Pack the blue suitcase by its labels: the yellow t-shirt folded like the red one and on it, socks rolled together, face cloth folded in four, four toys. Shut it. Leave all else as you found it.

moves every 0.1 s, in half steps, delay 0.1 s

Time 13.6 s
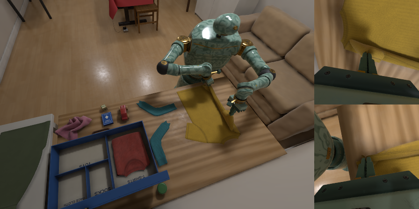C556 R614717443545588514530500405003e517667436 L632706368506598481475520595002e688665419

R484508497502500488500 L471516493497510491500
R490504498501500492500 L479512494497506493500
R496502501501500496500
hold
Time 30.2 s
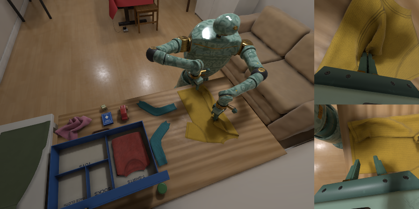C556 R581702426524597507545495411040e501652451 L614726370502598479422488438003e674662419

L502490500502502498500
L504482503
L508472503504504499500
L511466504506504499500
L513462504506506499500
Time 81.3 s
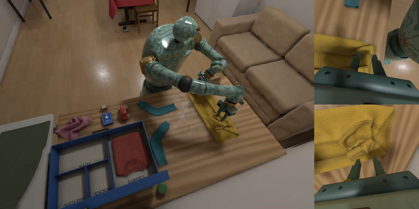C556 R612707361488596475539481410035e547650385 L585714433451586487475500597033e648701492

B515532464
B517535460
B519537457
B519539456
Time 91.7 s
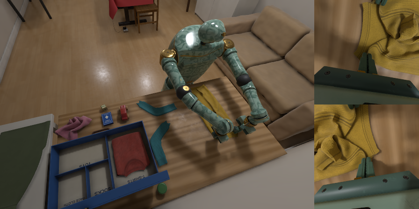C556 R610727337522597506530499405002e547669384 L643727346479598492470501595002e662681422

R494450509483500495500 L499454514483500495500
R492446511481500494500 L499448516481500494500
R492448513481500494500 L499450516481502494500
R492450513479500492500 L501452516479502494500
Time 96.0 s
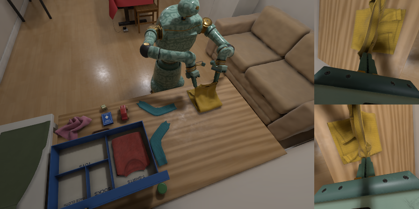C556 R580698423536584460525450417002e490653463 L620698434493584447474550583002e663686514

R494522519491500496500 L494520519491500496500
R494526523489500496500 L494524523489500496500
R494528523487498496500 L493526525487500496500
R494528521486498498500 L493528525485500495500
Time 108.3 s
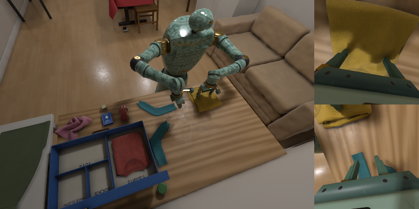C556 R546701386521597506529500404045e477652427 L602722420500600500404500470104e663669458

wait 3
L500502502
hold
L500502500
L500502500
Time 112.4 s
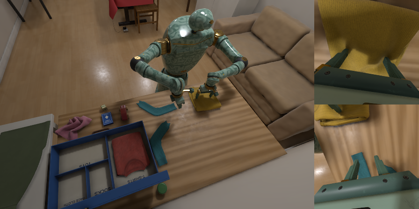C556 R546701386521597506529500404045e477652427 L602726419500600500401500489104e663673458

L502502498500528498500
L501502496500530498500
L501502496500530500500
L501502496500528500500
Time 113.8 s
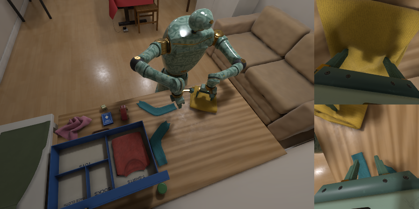C556 R546701386521597506529500404045e477652427 L603726417500600500405500531104e662677458

L500502500498518498500
L500502500500528500500
L500502500500534500500
L502502498500536498500
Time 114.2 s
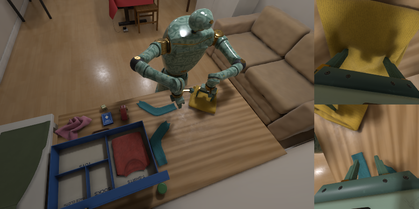C556 R546701386521597506529500404045e477652427 L603726417500600500410500544104e662678458

L500502498500536498500
L500502498500536500500
L500502500500536500500
L500504500500536498500
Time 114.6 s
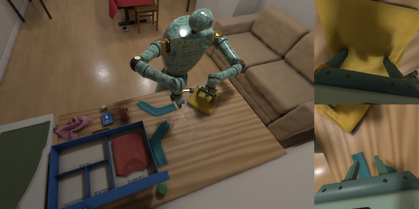C556 R546701386521597506529500404045e477652427 L603726416500600500424500565104e661679458

L500502498500538498500
L500502498500538500500
L502502498498536500500
L502502498498536498500
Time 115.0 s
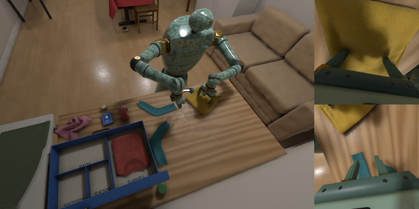C556 R546701386521597506529500404045e477652427 L603726416500600500444500583104e660681458

L502502498500536498500
L500502500500536500500
L500502500500538500500
L500502498498538500500
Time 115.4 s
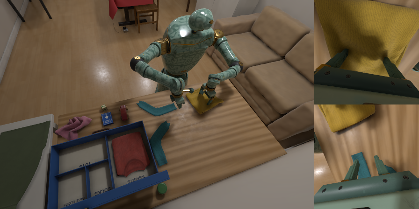C556 R546701386521597506529500404045e477652427 L603726415500600500466500594104e660683458

L500502498498536498500
L500502498500536498500
L500502498500536500500
L500502498500536500500
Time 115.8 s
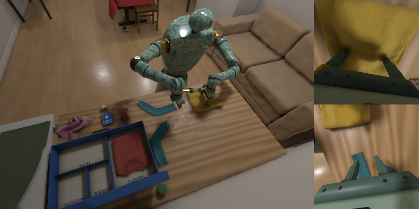C556 R546701386521597506529500404045e477652427 L603726415501600500492500600104e659685458

L502502498498536500500
L500502498500536500500
L502502498500536500500
L500502498500536500500
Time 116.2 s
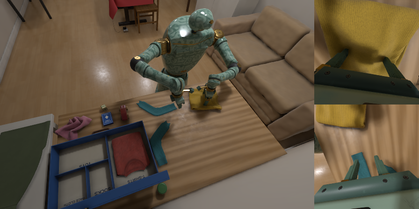C556 R546701386521597506529500404045e477652427 L603726414500600500518500598104e658687459

L500502498498536500500
L500502498498538500500
L500502498500538500500
L502502498500536498500
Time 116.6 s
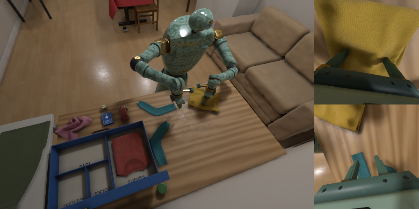C556 R546701386521597506529500404045e477652427 L604727414500600500543500590104e658689459

L502502498500536498500
L500502498500536500500
L500502498500536500500
L500502500500538500500
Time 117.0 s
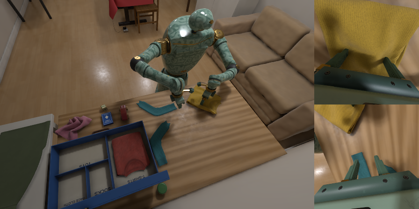C556 R546701386521597506529500404045e477652427 L604727413501600500562499579104e656690459

L500502500500538500500
L500502498500536500500
L500502498500536500500
L500502498500536500500
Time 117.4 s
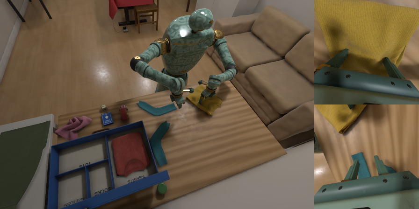C556 R546701386521597506529500404045e477652427 L604727413501600500582499557104e655692459

L500502498500536500500
L500504498500536500500
L500502500500536500500
L500502500500530500500
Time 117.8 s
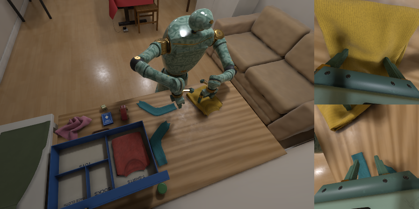C556 R546701386521597506529500404045e477652427 L604727412501600500593499538104e654694459

L500502500500520500500
L500502500500510500500
hold
hold
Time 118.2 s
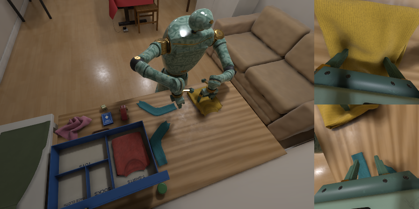C556 R546701386521597506529500404045e477652427 L604727412501600500597499523104e654694459

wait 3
L500498502
R504498501 L500482502
R510498500 L500462500500498502497e514456488
R518498499 L500450500500490502500
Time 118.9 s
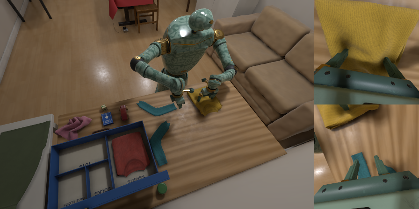C556 R546701386521597507529500404045e477652427 L604724412501600500597499523102e654693459

R524498500500498500500 L502448500499480504497
R526500501 L504462501501474504500
R524500500 L508478499501470504496
R524502500 L511488498501466504500
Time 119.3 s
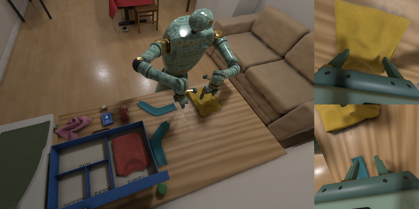C556 R551701386521597507530500405045e481652425 L605715412498600500593502538094e657683457

R526504503 L513488496501466506496
R526504503 L517490497501468506500
R526504503 L519492497501468504496
R526506503 L521492496501466504500
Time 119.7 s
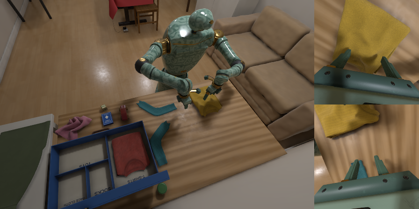C556 R557702386521597507530500405045e485652423 L608713411494600500581505559086e661680458

R526508503 L521492494501466504495
R526508503 L521494494501466506500
R528508505 L521494494501466506496e517502509
R530508505 L523496494501468504500
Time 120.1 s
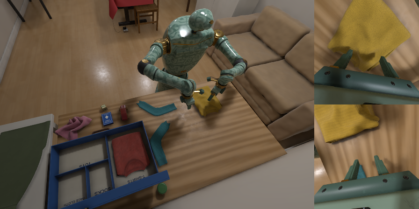C556 R562704386521598507530500405045e489653421 L612712410491600499563507578077e665678460

R528508505 L521498494501468504496
R528510505 L519498493501466504500
R528510503 L519496493501466504495
R530508505 L518498493501468504500
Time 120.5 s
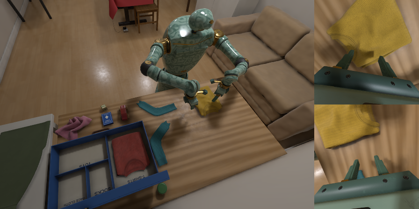C556 R568706387521598507530500405045e493654420 L617712408488599497541508591068e669678462

R531508506 L518500493501468504495
R533510506 L515500495503468507500
R533512506 L513502494503468507495
R533514508 L513506494505466505500
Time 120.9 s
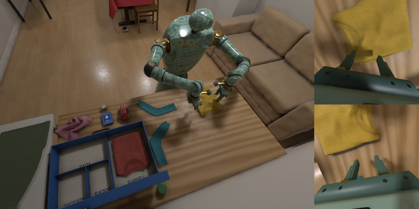C556 R575709388521598507530500405045e499655418 L620712406484599496519507598058e672677463

R533514508 L513508494505466505495
R535516508 L514508492503468507500
R537518509 L514510492503468507495
R537518509 L514512492505468507500
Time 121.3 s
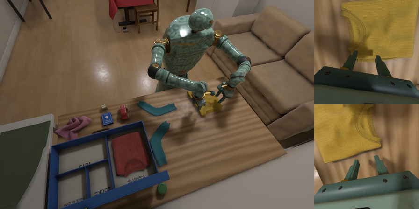C556 R582712390521598507530500405045e504657417 L623714405481598495494504600048e674678465

R535516508 L512512492505468505497
R529514507500500498500 L507508493503474505500
R519508506 L505506497502482502500
R509502504
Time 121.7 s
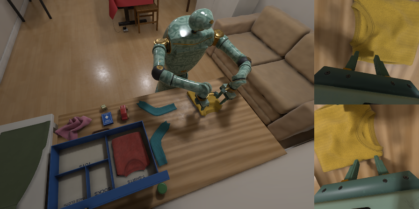C556 R589716391521597507530501405045e510659416 L626716403479597494473500596045e675679466

L502500500
hold
hold
R506510503499500504500 L497508504500500502500
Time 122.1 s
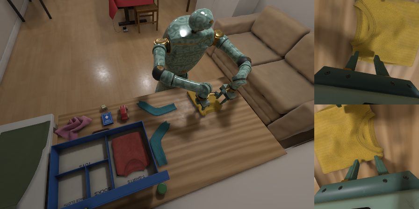C556 R590716391522597507530500405045e511660416 L626717403479597493471500596045e676679466

R511520506499500506500 L497518508501500504500
R519532509500500510500 L496528509501500504500
R520536512500500510500 L494534511501498504500
R520532512498500510500 L494530509501498504500
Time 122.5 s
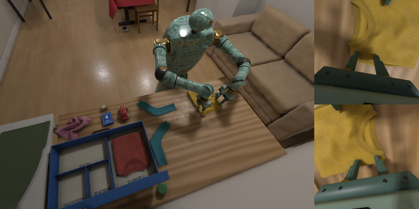C556 R593721392516598507530502405045e516661415 L625721404476597494471499596045e676682467

R513520506 L495520507501500504500e499524506
R506510503499500504500
hold
L500500502
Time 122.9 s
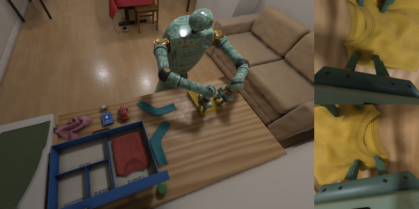C556 R595725394512599507530503405045e521662415 L625725405474596495471497596045e676686468

hold
hold
R500502502 L498502500
R502504502 L498504500
R502506502 L498506502
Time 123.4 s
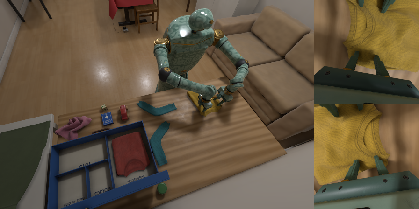C556 R595726394512599507530503405045e521662415 L624725405474596495471497596045e676686468

R502506502 L498506502
R500506502
R500506500 L498504500
L498506500
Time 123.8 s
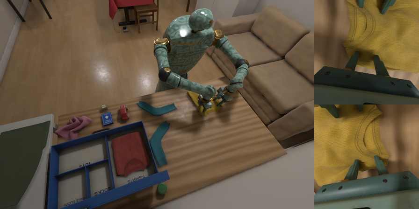C556 R595726394512599506530503405045e521663415 L624726405474596494471498596045e676687468

R500504500
R500506502 L500506502
R500506502500500500494 L500506502500500500495
R499506504 L497506504
R499506504500500500494 L497506506502500500494
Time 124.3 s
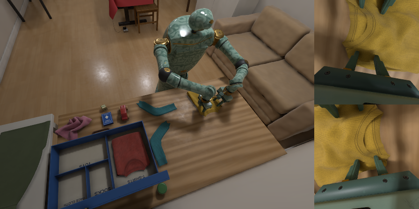C556 R595727394512599506530503405039e521663415 L624726405474596494471498596040e676687468

R499508506 L497508508
R499508508500500500494 L497506508502500500494
R499506508 L496506509
R499508508500500500494 L497508508500500500493
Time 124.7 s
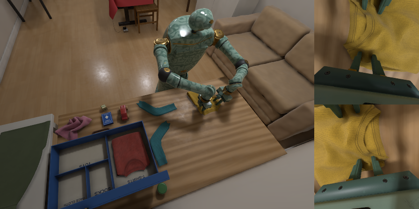C556 R595727395512599506530503405029e521663415 L624726406474596494470498596029e676687469

R498508510 L499508508
R496506509500500500494 L498508510502500500494
R497508508 L498508510
R499508508502500500493 L496508509502500500494
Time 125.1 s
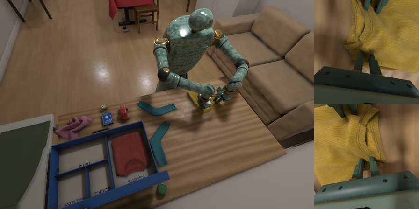C556 R595727396512599506530502404018e520663415 L623726407474596494470498595018e677687469

R498508510 L496508509
R496508509502500500494 L499508508502500500494
R496508509500500500494 L498508510502500500494
R496508509 L496508509
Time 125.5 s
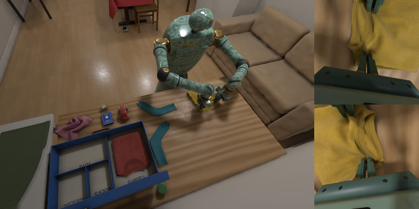C556 R595727397513599506530502405006e519663415 L623726408474596494470498595005e678688470

hold
L499508504
hold
hold
R500508502502500502506 L500508502502500498507
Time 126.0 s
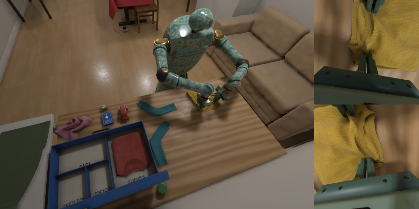C556 R594727398513599506530502404006e518663415 L623726409474596494470498595005e678688470

R500506500 L500506500
R501506496502500500506 L500506498502500500510
R501506494 L503506494
R501504494500500500506 L503506494502500500507
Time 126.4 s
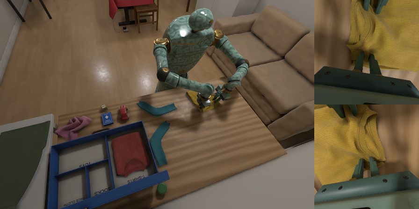C556 R594727398512599506530502404018e519663415 L623726409474596494470498595017e678687470

R501506492 L503506492
R501504492500500500506 L503504492500500500506
R501504492 L503504492
R501506492500500500506 L503506492500500500506
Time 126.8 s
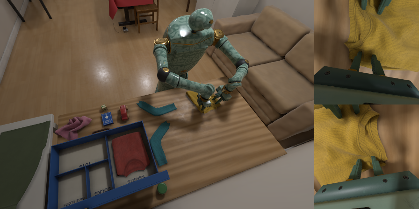C556 R595727397513599506530502404029e519663415 L623726408474596495470497595029e677687469

R501504492 L503504492
R501504494500500502506 L503504492500500498507
R501506492 L503504492
R501504492500500500506 L503504492500500500506
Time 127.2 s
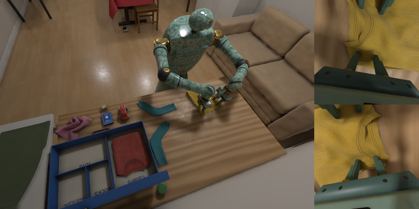C556 R595727395512599507529503404041e520663415 L624726407474596495470497595041e677687469

R501504492 L501504492
R501504494 L501504494
L501504496
hold
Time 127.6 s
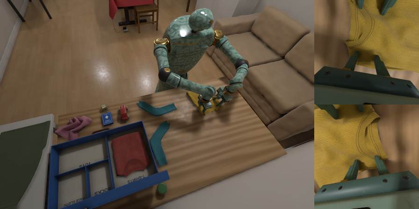C556 R595727394512599507529503404047e521663415 L624726405474596494470498596047e676687468

hold
R498486498 L504484501
R496464499498500500500 L508464503500500498500
R488444510494500497500 L508446514497500495500
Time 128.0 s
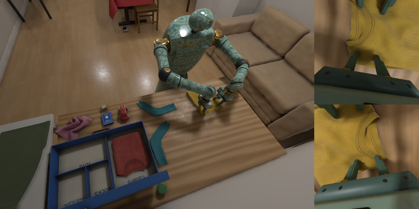C556 R595725394512599507529503404047e521663415 L625724405474596495470497596047e676686468

R479436527493500493500 L505438529495500495500
R471448548493500493500 L497450550493500495500
R466466565493500493500 L489468563493500495500
R464480575493500493500 L485484572493500495500
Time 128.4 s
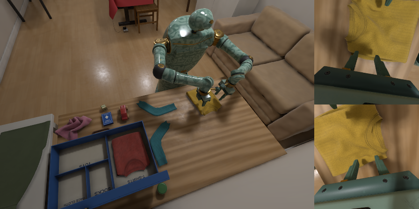C556 R590714401517599502529497404047e512657416 L625714413478597490470503595047e681679470

R463488579493498493500 L482490576493500495500
R463498579493498495500 L480498578493500495500
R461506578493500495500 L478506579491500494500
R462514576493500495500 L475514581491500496500
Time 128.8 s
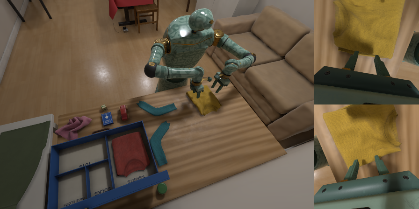C556 R582712416522597495530489405047e499655418 L621712428482597484470511595047e688677476

R462520572492500497500 L476518577492502497500e512512514
R471520558494500497500 L481520562494502497500
R481516539496500497500 L488516543496500497500
R490510521 L494510523
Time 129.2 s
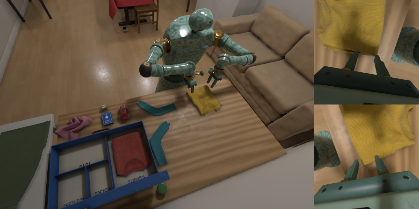C556 R575716429525596490529483406047e491657420 L616716442485596478471517594047e690678479

hold
hold
hold
R500506500 L496506501
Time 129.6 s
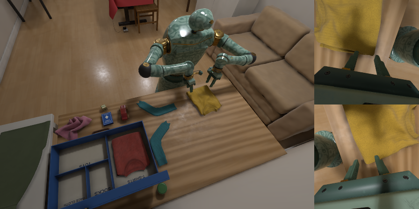C556 R574717431525596490529482406047e490658420 L616717444485596478471517594047e690679479

R500512500 L494512501
R498520498500498502500 L491520503
R499526496 L487526504
R498528498 L485528503
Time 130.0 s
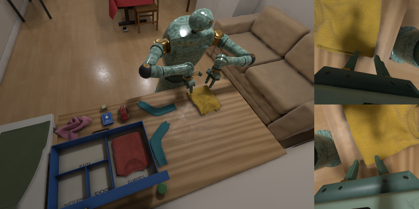C556 R574720430524596490530482406047e490660420 L614720444486596478471517594047e690680479

R498526498 L485528503
R498522498 L489522502
R500516498 L493514503
hold
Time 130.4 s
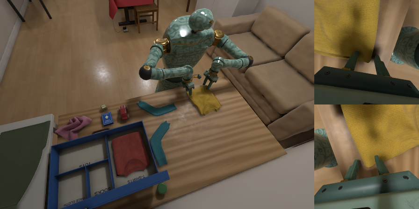C556 R574726430524596490530483406047e491663419 L612726444486596478471517594047e688685478

hold
L500500500
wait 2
R500502500
L498502500
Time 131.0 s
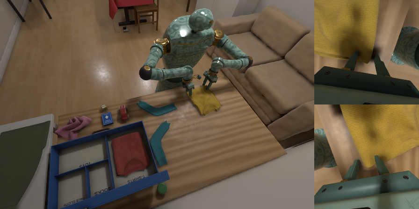C556 R574726430525596490530482406047e491663419 L611726444485596478471517594047e687685478

R500504500 L498504500
hold
R500504502 L500504502
R502504502
